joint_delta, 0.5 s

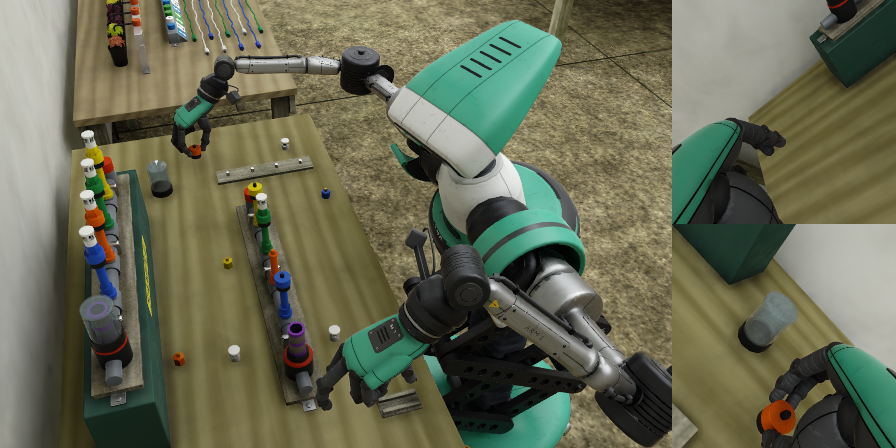R joints 123 79 -102 73 107 -57 -25, 605 -532 58, 4 0 -100, 97 24 4, 23, tips 15 27 124, 24 64 125, 6 65 125, -10 41 58, -21 40 53. L joints 52 98 8 111 99 -92 22, 443 399 273, 0 0 -100, -100 0 0, 96, tips 15 12 123, 24 -105 124, 6 -106 125, -10 -40 66, -21 -39 59. Torso joints 115. Base. Camera 612 865 1001, -19 -72 -67, -96 27 -1

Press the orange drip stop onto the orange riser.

R552459505604519453512485t500514497i499493498m499492497r499503498l500501498 L499501501500501501500500t500500500i499500500m500500500r500500500l500500500 B500500500
